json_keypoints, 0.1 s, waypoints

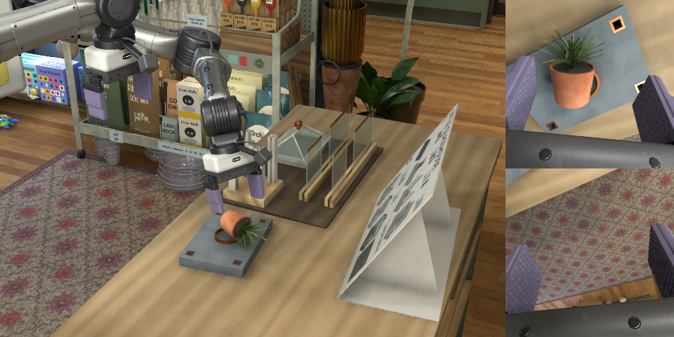R 516 50 390, 0 0 -100, 0 -100 0, 94. L 618 238 138, 28 -9 -95, -30 -95 0, 86. Base. Camera 1369 -675 840, -54 70 -47, 79 61 -1
{"right": {"points": [515.7, 49.5, 510.1, 516.0, 106.6, 390.1, 515.8, -7.4, 390.1]}, "left": {"points": [583.8, 248.5, 253.0, 602.0, 187.2, 138.4, 633.9, 288.3, 138.4]}, "base": [0.0, 0.0, 0.000]}

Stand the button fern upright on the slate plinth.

{"right": {"points": [516.3, 49.8, 509.9, 516.6, 106.9, 390.0, 516.5, -7.1, 389.9]}, "left": {"points": [587.1, 248.3, 253.7, 602.1, 193.6, 137.5, 630.2, 285.4, 137.6]}, "base": [-0.1, 0.3, -0.001]}
